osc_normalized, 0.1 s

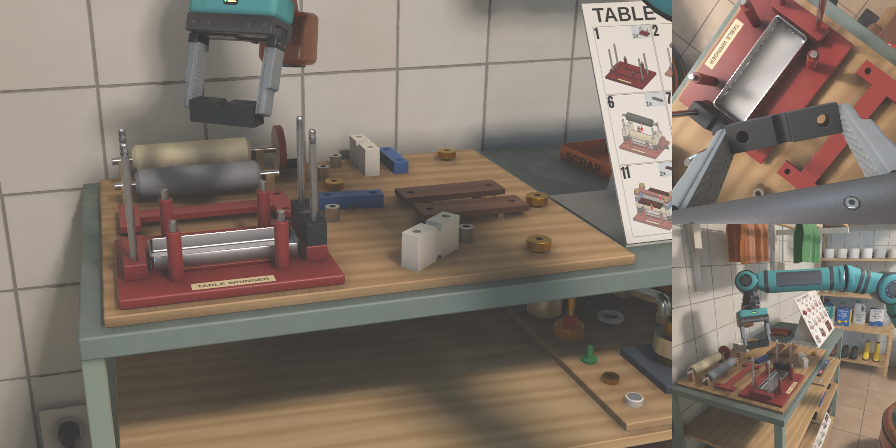R 838 372 937, -26 26 -93, 72 69 -1, 83. Camera -106 592 1149, 88 -32 -35, -35 -94 -1

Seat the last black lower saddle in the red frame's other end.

[-0.037, 0.062, 0.015, 0.004, -0.008, -0.123, -0.42]
